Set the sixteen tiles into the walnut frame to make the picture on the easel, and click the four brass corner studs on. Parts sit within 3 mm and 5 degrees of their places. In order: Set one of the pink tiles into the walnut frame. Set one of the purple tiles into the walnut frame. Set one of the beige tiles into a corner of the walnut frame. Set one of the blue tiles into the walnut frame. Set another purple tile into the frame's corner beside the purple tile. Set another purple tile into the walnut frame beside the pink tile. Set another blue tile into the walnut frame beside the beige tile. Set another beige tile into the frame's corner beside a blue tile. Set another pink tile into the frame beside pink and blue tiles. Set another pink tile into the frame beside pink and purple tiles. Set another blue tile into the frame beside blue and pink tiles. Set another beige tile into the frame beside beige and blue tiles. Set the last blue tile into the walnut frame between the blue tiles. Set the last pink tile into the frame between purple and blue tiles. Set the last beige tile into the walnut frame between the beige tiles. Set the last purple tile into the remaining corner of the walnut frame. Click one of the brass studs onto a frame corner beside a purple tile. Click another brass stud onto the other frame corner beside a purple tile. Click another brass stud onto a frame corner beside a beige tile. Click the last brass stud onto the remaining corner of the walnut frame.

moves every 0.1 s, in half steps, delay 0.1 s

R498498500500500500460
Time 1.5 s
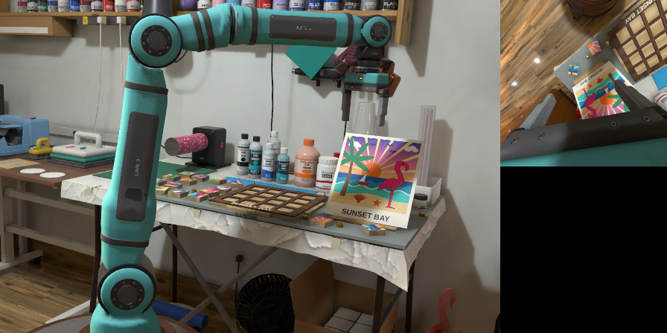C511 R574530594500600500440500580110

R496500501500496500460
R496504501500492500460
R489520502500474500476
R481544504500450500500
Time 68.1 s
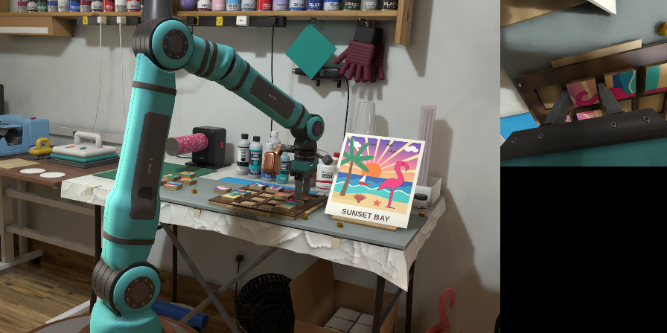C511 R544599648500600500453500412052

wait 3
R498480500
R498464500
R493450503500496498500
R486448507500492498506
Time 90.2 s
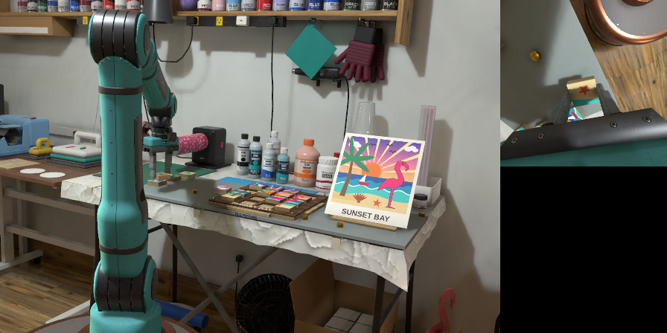C511 R431590667499600500428499431047

R659498425498564498500
R659498425498566498500
R659500425498566498500
R659500424498566498500
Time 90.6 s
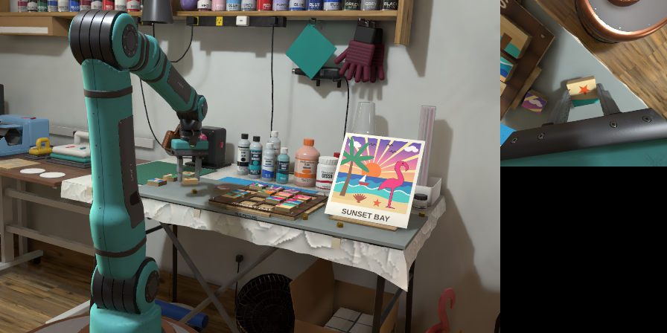C511 R456590656499600500408499460047

R661500424498564498500
R661498424498564498500
R661500426498564498500
R658500427498566498500
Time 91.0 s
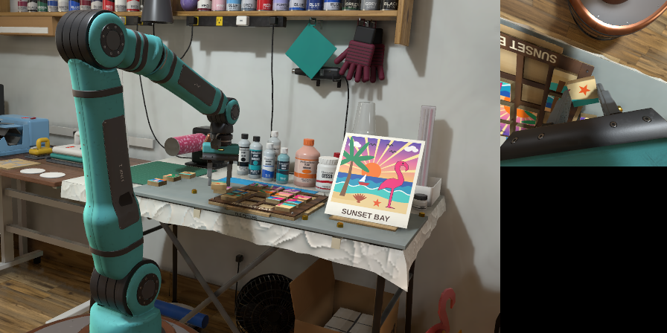C511 R481590644498600501400498495047

R652504428498564498500
R636510437498560498500
R613518446498552498500
R578522463498538498500
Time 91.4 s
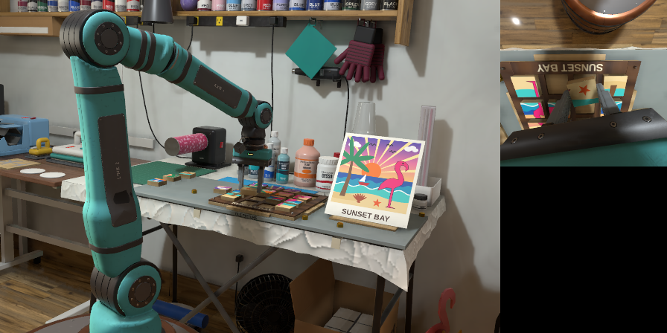C511 R505590633498600501405498530047

R549522476498524498500
R523518489498512498500
R510514494
hold
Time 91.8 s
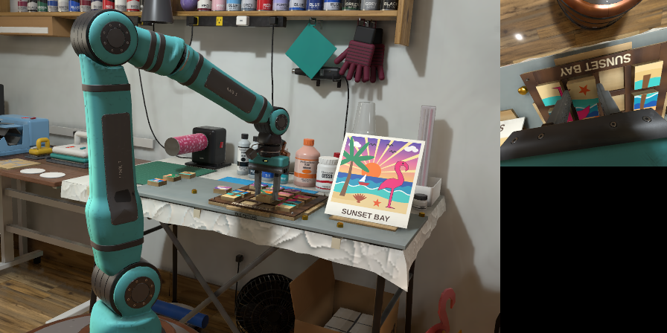C511 R515594628499600500411499546047

hold
hold
hold
R498504500
R498512500
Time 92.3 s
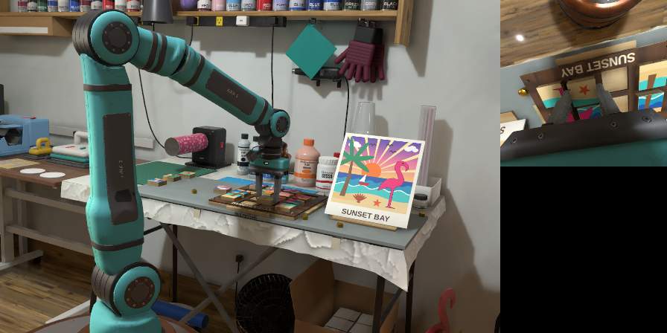C511 R515595628500600500412500547047

R498518500
R498520500
R498514500
R500508500500500500510
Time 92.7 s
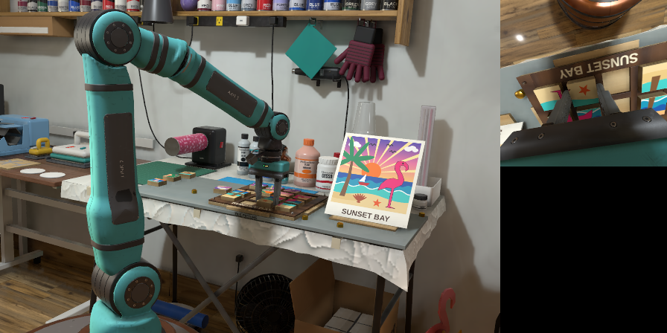C511 R515598628500600500412500547047

R500502500500500498505
hold
hold
hold
hold
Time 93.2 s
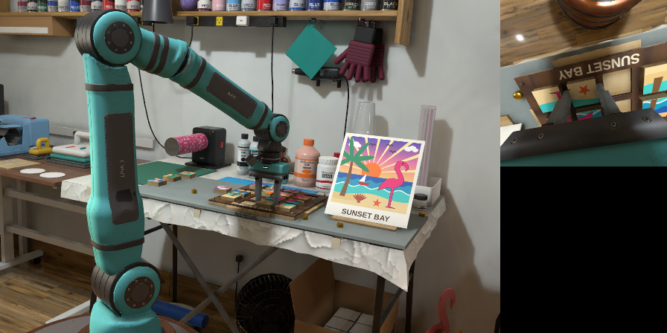C511 R515599628500600500412500547047

hold
R498498498
hold
hold
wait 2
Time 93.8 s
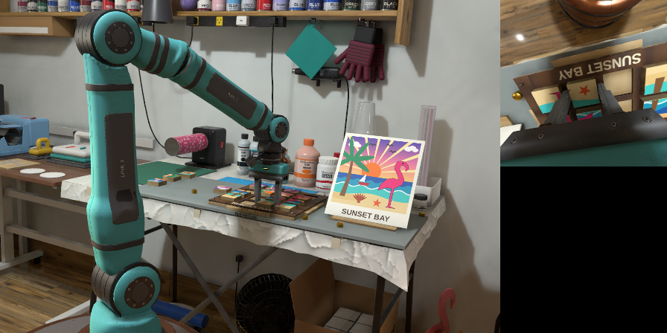C511 R515599628500600500412500547052

R498480500
R498464500
R495450503
R488450508500500500506
R466462521
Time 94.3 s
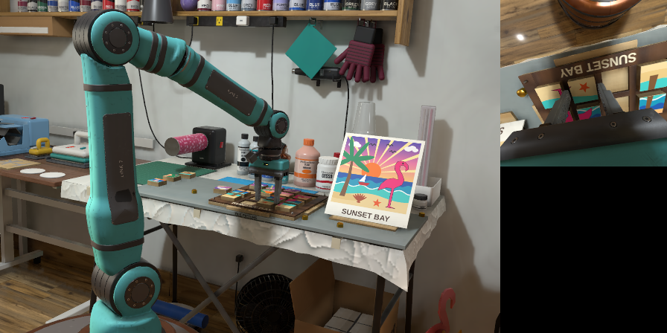C511 R515595628500600500412500547052

R440474538
R409486559
R384492576
R367496589
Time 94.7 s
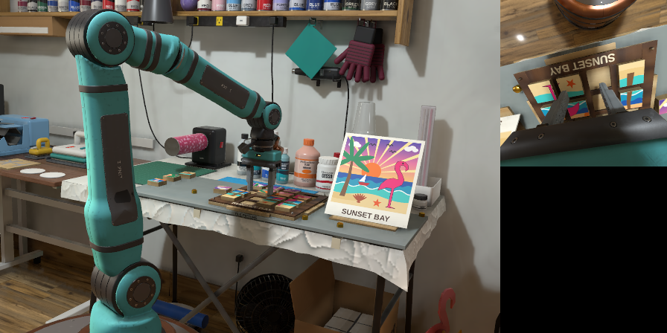C511 R508590634500600500412500547058

R357498595
R353498596502502502500
R353498598
R353498598
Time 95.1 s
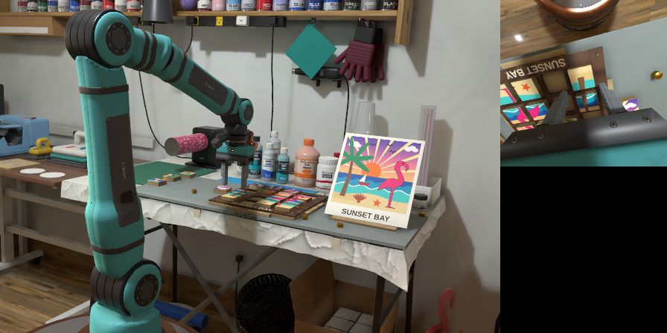C511 R487590648501600500412501547058

R351500597
R351500597
R351498597
R351498597
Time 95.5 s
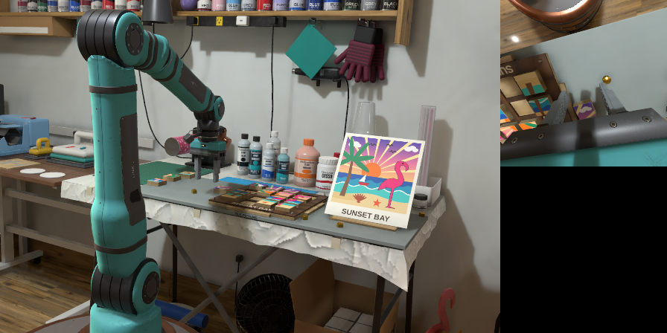C511 R464590664501600500412501548058

R351498597
R353502596
R358504593
R375512582
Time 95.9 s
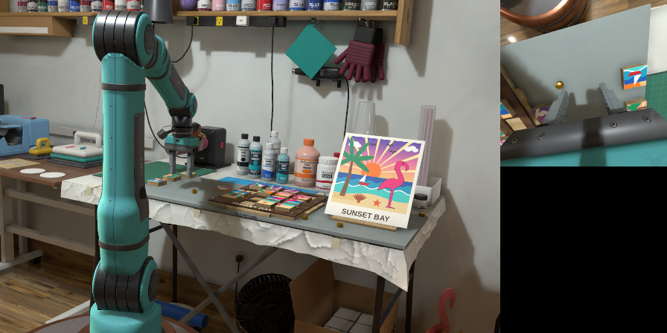C511 R441590680501600500412501548058

R396518569
R428524547
R454522529
R476518513
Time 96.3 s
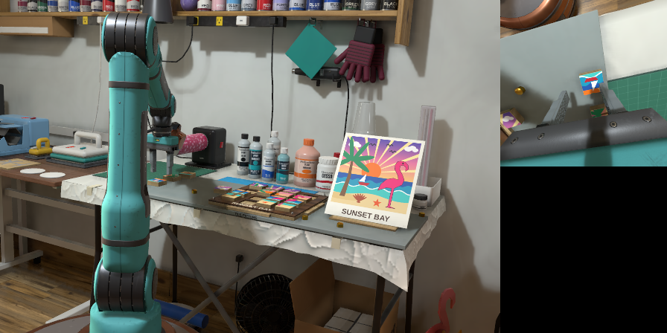C511 R424593692501600500412501547058

R489512504
hold
hold
hold
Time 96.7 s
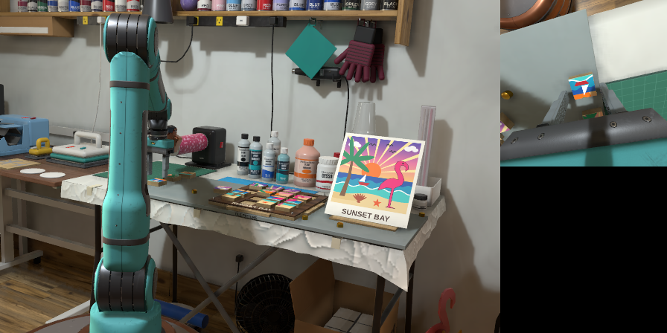C511 R421595694500600500412500548058

R500498498
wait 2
R502510498
R502522498
R502530498
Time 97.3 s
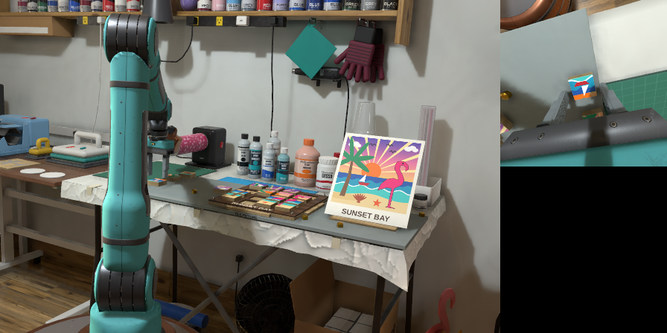C511 R421596694500600500412500548058

R500528498
R500520498
R500510498500498500480
hold
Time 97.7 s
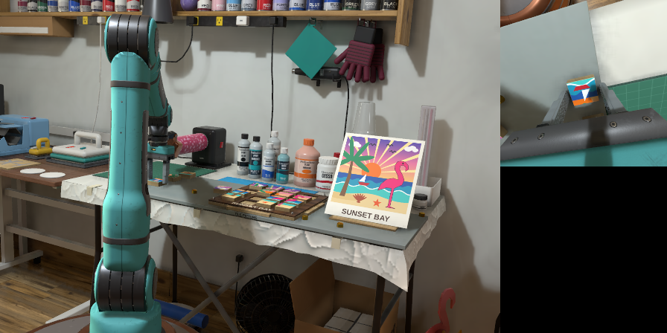C511 R421601694500600500412500548058

hold
hold
R500496498
R500482498
R500464498
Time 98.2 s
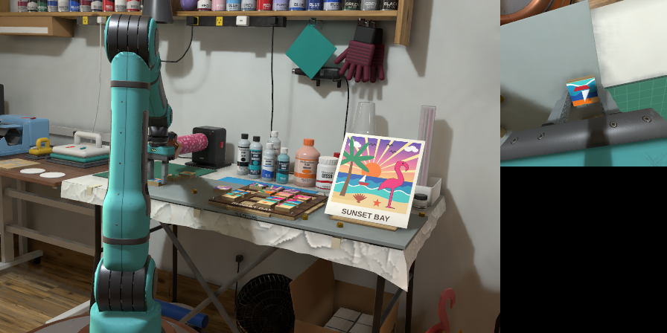C511 R421601694500600500412500547047

R503448497
R512440492
R535448479
R561458467
